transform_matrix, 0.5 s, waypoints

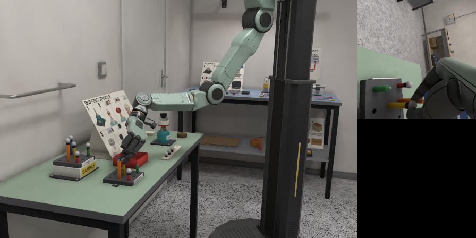R 731 283 86, 55 15 -82, -19 98 6, 4, tips 19 39 148, 21 70 151, 8 54 78, -13 51 69. Base. Camera 831 1620 523, -22 -95 -21, -97 22 2
matrix: -0.812 -0.188 0.553 0.731 -0.123 0.981 0.153 0.283 -0.571 0.056 -0.819 0.086; gripper: 0.004; thumb: 0.019 0.039 0.148; index: 0.021 0.070 0.151; middle: 0.008 0.054 0.078; ring: -0.013 0.051 0.069
base: 0.000 0.000 0.000

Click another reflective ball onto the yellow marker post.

matrix: -0.816 -0.195 0.545 0.731 -0.116 0.978 0.176 0.282 -0.567 0.080 -0.820 0.073; gripper: 0.000; thumb: 0.022 0.060 0.142; index: 0.025 0.049 0.143; middle: 0.008 0.054 0.076; ring: -0.014 0.052 0.067
